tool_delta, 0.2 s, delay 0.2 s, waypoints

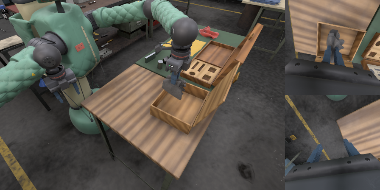R -346 504 468, 0 100 0, 76 0 65, 70. L 133 429 483, 0 100 0, 61 0 79, 12. Base. Camera 635, -1 73 68, 100 1 0

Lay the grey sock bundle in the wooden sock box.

R500500499500500501500 L470502502506500495488 B500499500
